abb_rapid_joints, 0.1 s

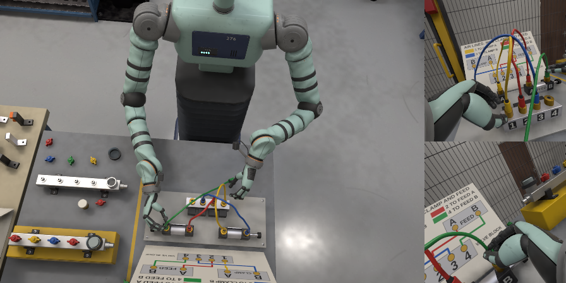R joints 27 18 -19 76 -1 -21 120, 640 -144 939, 62 75 -24, 76 -65 -4, 6, tips 16 29 104, 17 46 105, 4 50 105. L joints 27 31 -34 111 32 -69 93, 508 82 958, 25 -53 -81, -97 -20 -16, 21, tips 12 -22 105, 18 -56 105, 3 -57 105. Torso joints 321. Base. Camera 859 -43 2120, -42 4 -91, -5 100 6
T_ROB_R: MoveAbsJ [27.1,17.6,-19.3,76.2,-0.8,-20.8,119.9], vmax, fine, tool0;
T_ROB_R: g_MoveTo 6.1;
T_ROB_R: Set_thumb [16.4,29.3,104.1];
T_ROB_R: Set_index [17.2,46.3,105.3];
T_ROB_R: Set_middle [3.6,49.8,104.9];
T_ROB_L: MoveAbsJ [26.5,30.7,-33.6,111.2,32.1,-68.9,93.1], vmax, fine, tool0;
T_ROB_L: g_MoveTo 21.4;
T_ROB_L: Set_thumb [12.5,-22.4,104.5];
T_ROB_L: Set_index [17.8,-56.2,105.1];
T_ROB_L: Set_middle [3.2,-56.7,105.4];
Set_torso [320.7];
Set_base [0.0,0.0,0.0];

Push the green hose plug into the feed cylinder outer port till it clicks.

T_ROB_R: MoveAbsJ [27.0,17.9,-19.5,77.1,0.1,-22.0,120.0], vmax, fine, tool0;
T_ROB_R: g_MoveTo 6.7;
T_ROB_R: Set_thumb [13.4,26.8,103.6];
T_ROB_R: Set_index [17.2,51.8,104.8];
T_ROB_R: Set_middle [3.6,53.8,105.0];
T_ROB_L: MoveAbsJ [26.5,30.8,-33.5,111.5,32.2,-69.1,93.2], vmax, fine, tool0;
T_ROB_L: g_MoveTo 21.9;
T_ROB_L: Set_thumb [12.3,-21.6,104.4];
T_ROB_L: Set_index [17.8,-56.2,105.0];
T_ROB_L: Set_middle [3.2,-57.3,105.3];
Set_base [-0.1,-0.1,0.0];
